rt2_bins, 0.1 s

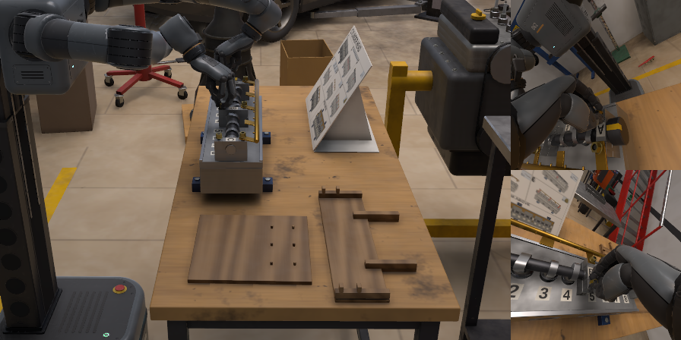R 518 -59 184, 6 -3 -100, 91 -41 7, 4, tips 16 38 123, 25 59 124, 6 57 124, -14 43 56. L 522 148 186, -7 -4 -100, 94 34 -8, 5, tips 17 -36 123, 24 -58 124, 6 -57 124, -14 -43 57. Base. Camera 618 -1826 865, 0 89 -45, 100 1 0

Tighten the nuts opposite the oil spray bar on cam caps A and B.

0 128 128 128 128 126 130 255 126 122 130 128 131 129 128 130 129 128 128 128 128 128 128 128 128 129 255 128 132 130 128 125 129 128 126 130 128 128 128 128 128 128
